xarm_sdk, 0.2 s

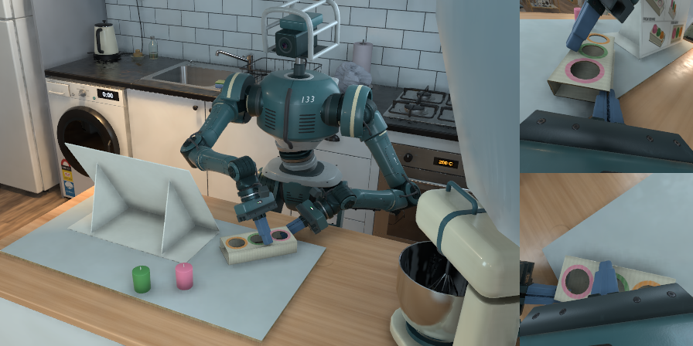R 575 87 63, 23 46 -86, 89 -45 0, 0. L 466 101 26, 59 -69 -42, -77 -64 -2, 2. Base. Camera 1805 515 869, -85 -31 -42, -35 94 1
right.set_servo_cartesian([575.3, 87.5, 63.0, 179.8, -30.7, 63.5])
right.set_gripper_position(0)
left.set_servo_cartesian([466.2, 101.1, 26.0, -176.6, -65.2, -53.4])
left.set_gripper_position(16)
base.move(0.0, 0.0, 0.0)

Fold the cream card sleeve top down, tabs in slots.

right.set_servo_cartesian([575.6, 87.6, 51.2, 180.1, -29.8, 63.3])
left.set_servo_cartesian([467.0, 101.7, 23.1, -177.0, -64.7, -53.1])
left.set_gripper_position(0)
base.move(-0.1, 0.1, 0.0)
